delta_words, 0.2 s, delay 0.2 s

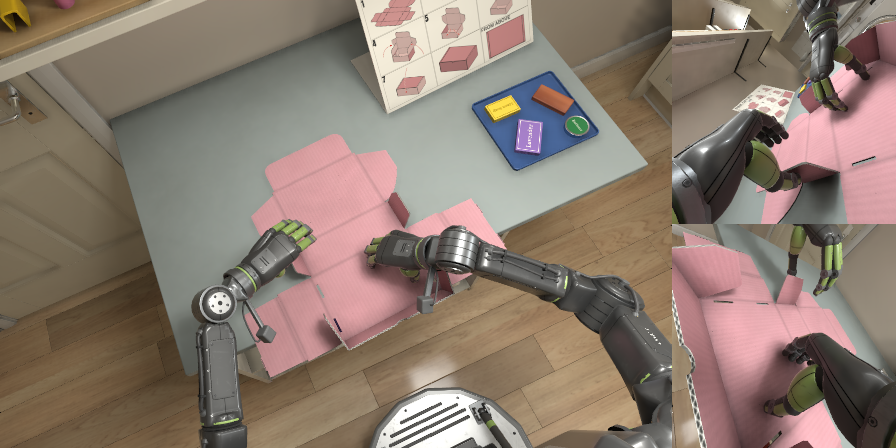R 30 1000 300, 0 100 0, -92 0 40, 75, tips 16 2 125, 21 93 126, 4 91 125, -12 94 122, -28 93 108. L -159 939 333, 26 84 49, -67 52 -53, 55, tips 14 -7 124, 21 -77 126, 4 -77 125, -12 -78 122, -27 -80 110. Base. Camera 1867, -8 92 38, 100 9 0

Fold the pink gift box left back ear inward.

R right 3 down 14 near 1 tipnear 1 tipright 1 close 1t501504500i500499500m499505502r500500499l500502500 L right 30 down 10 away 13 tipnear 10 cw 4 tipleft 10 close 40t504466494i500515496m500508498r500505500l500507500 B500500500
